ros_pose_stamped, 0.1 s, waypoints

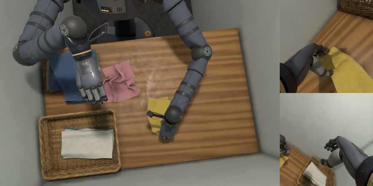R 537 6 482, 47 14 -87, 83 25 50, 40, tips 15 19 124, 21 74 126, 4 74 126, -12 75 122, -27 76 109. L 672 261 67, -19 2 -98, -98 11 19, 69, tips 15 -5 124, 21 -89 125, 4 -89 125, -12 -90 121, -28 -91 109. Base. Camera 604 134 1169, -10 0 -100, -2 100 0
right_pose: {position: {x: 0.5374, y: 0.0061, z: 0.4819}, orientation: {x: 0.576, y: 0.776, z: 0.206, w: 0.153}}
right_gripper: {position: 0.0398}
right_thumb: {thumb_x: 0.0149, thumb_y: 0.0194, thumb_z: 0.1244}
right_index: {index_x: 0.0211, index_y: 0.0742, index_z: 0.1256}
right_middle: {middle_x: 0.0043, middle_y: 0.0742, middle_z: 0.1256}
right_ring: {ring_x: -0.0125, ring_y: 0.0749, ring_z: 0.1216}
right_little: {little_x: -0.0275, little_y: 0.0764, little_z: 0.1095}
left_pose: {position: {x: 0.6720, y: 0.2607, z: 0.0670}, orientation: {x: 0.663, y: -0.743, z: -0.070, w: 0.062}}
left_gripper: {position: 0.0694}
left_thumb: {thumb_x: 0.0146, thumb_y: -0.0045, thumb_z: 0.1241}
left_index: {index_x: 0.0214, index_y: -0.0886, index_z: 0.1252}
left_middle: {middle_x: 0.0037, middle_y: -0.0892, middle_z: 0.1251}
left_ring: {ring_x: -0.0125, ring_y: -0.0900, ring_z: 0.1214}
left_little: {little_x: -0.0275, little_y: -0.0907, little_z: 0.1087}
base: {forward: 0.0000, left: 0.0000, turn_left: 0.000}

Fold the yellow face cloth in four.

right_pose: {position: {x: 0.5375, y: 0.0066, z: 0.4821}, orientation: {x: 0.576, y: 0.776, z: 0.206, w: 0.153}}
right_gripper: {position: 0.0406}
right_thumb: {thumb_x: 0.0151, thumb_y: 0.0187, thumb_z: 0.1246}
right_index: {index_x: 0.0211, index_y: 0.0744, index_z: 0.1257}
right_middle: {middle_x: 0.0043, middle_y: 0.0747, middle_z: 0.1258}
right_little: {little_x: -0.0268, little_y: 0.0762, little_z: 0.1094}
left_pose: {position: {x: 0.6619, y: 0.2702, z: 0.0701}, orientation: {x: 0.672, y: -0.732, z: -0.084, w: 0.074}}
left_gripper: {position: 0.0695}
left_index: {index_x: 0.0214, index_y: -0.0888, index_z: 0.1252}
left_middle: {middle_x: 0.0038, middle_y: -0.0893, middle_z: 0.1251}
left_ring: {ring_x: -0.0124, ring_y: -0.0902, ring_z: 0.1214}
left_little: {little_x: -0.0275, little_y: -0.0905, little_z: 0.1086}
base: {forward: 0.0000, left: 0.0000, turn_left: 0.001}
